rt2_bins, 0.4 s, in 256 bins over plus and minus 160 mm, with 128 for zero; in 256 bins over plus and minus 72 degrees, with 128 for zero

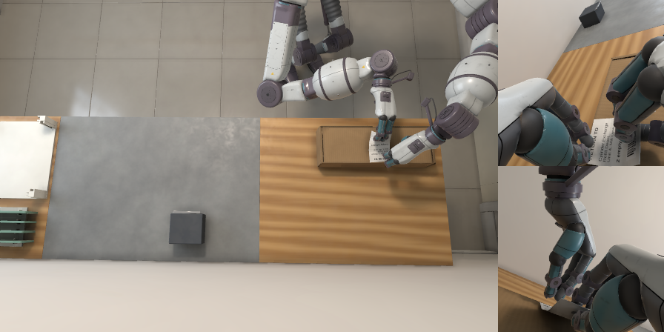R 767 -180 119, 61 -27 -74, 60 -45 66, 0, tips 21 51 152, 34 66 154, 9 68 154. L 853 -176 115, 0 0 -100, -27 96 0, 0, tips 22 -51 153, 34 -66 154, 9 -64 155. Base. Camera 892 -723 1234, -18 5 -98, 39 92 -2

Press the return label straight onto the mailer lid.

0 126 129 124 128 128 128 254 128 128 128 128 128 128 128 128 128 128 128 128 128 128 128 254 128 128 128 128 128 128 128 128 128 128 128 128
